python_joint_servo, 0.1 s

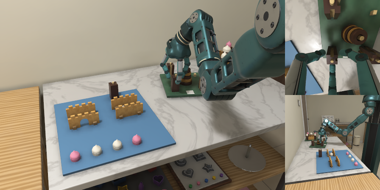R joints 33 38 86 35 -99 132, 545 -225 77, 1 -1 -100, -88 -48 -1, 45, tips 0 -31 153, 27 15 153, -27 15 153. Torso joints 550. Base. Camera -66 398 514, 69 -51 -52, -60 -80 0
arm.servo_j([0.570, 0.669, 1.503, 0.604, -1.734, 2.308])
arm.gripper.move(0.045)
arm.move_thumb(0.000, -0.031, 0.153)
arm.move_index(0.027, 0.015, 0.153)
arm.move_middle(-0.027, 0.015, 0.153)
torso.move(0.550)
base.move(0.000, 0.000, 0.000)

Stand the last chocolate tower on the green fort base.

arm.servo_j([0.570, 0.675, 1.510, 0.606, -1.745, 2.316])
arm.move_index(0.027, 0.016, 0.153)
